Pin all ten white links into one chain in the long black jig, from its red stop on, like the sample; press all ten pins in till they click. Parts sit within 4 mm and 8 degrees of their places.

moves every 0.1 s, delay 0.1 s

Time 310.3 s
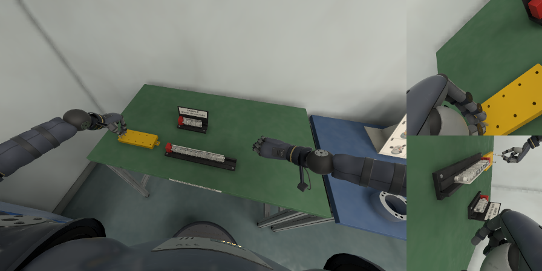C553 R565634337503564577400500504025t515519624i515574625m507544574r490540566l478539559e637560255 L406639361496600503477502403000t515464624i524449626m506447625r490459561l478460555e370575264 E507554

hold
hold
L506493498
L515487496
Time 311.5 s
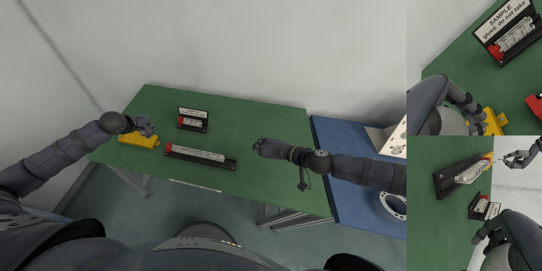C553 R565634337503564577400500504025t515519624i515574625m507544574r490540566l478539559e637560255 L444634351496600502477501403000t515463624i524449626m506447626r490459560l478460555e379590271 E507554

L555499487r500500499
L555499487500500499500t500495499i499502499
L554500487t500496499
L554500487t500495498
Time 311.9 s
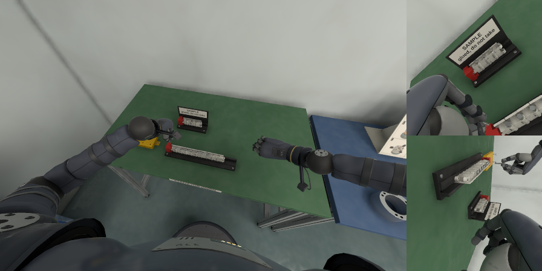C553 R565635337503564577400500504025t515519624i515574625m507544574r490540566l478539559e637560255 L467634346497600502477502403000t515463625i523451625m506447626r490458559l478460554e394603279 E507554

L554499487t501495498i501499500r500500501e543519520
L554499488e545515520
L554499488499501500500i501498501l501500501
L553499487t502494498
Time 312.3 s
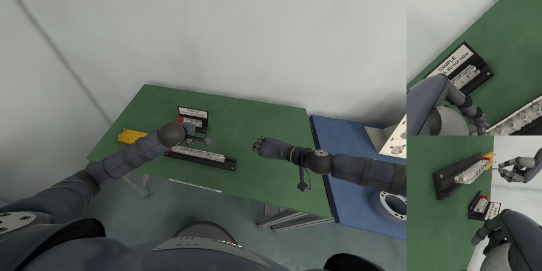C553 R565634337503564577400500504025t515519624i515574625m507544574r490540566l478539559e637560255 L491633340497600502477501403000t514464624i523453625m506447626r490459560l478460554e412612287 E507554

L549499488t502495499
L543499489500500499500t501496499i500500499
L531500492i499502499
L519502495
